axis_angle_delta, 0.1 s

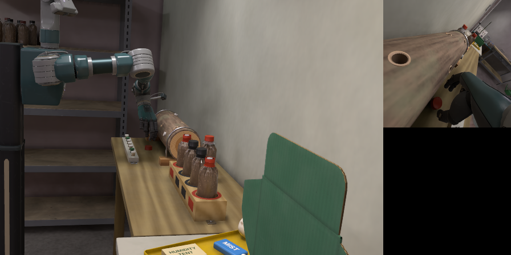R 479 48 62, 0 0 -100, 19 -98 0, 54, tips 15 12 125, 24 81 125, 6 81 125, -10 41 66, -22 39 60. Base. Camera 201 -1799 489, 24 95 -20, 97 -23 7

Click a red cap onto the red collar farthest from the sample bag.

position: -0.1 0.1 -1.4; rotation: 0.23 0.95 0.21 0.1; gripper: 5.4; thumb: 0.0 0.0 0.0; index: 0.0 0.0 0.0; middle: 0.0 0.1 0.0; ring: 0.0 0.0 0.0; little: 0.0 0.0 -0.1
base: 0.0 0.0 0.0
